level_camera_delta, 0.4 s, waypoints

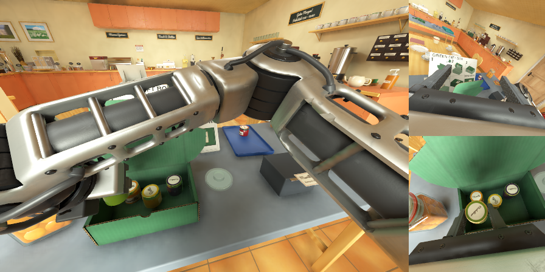R -192 234 204, -14 77 62, 97 0 23, 47. L -275 -63 182, 44 7 90, 88 -24 -41, 110. Base. Head -12 29. Camera 1182, 0 49 87, 100 0 0

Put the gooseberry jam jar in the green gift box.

R500570515500498501490 L499500499 B500500500
